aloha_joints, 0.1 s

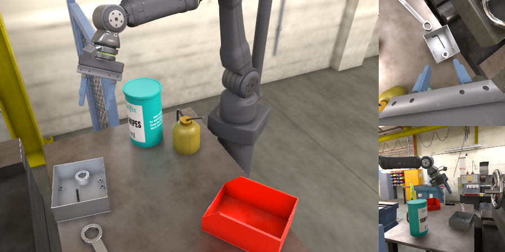R joints 21 21 71 15 61 119, 621 -178 240, 51 5 -86, 51 -82 25, 57. Camera 1150 418 736, -69 -40 -60, -50 86 0
[0.369, 0.374, 1.234, 0.264, 1.064, 2.081, 0.52]

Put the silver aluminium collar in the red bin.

[0.336, 0.562, 1.003, 0.160, 1.226, 2.109, 0.52]
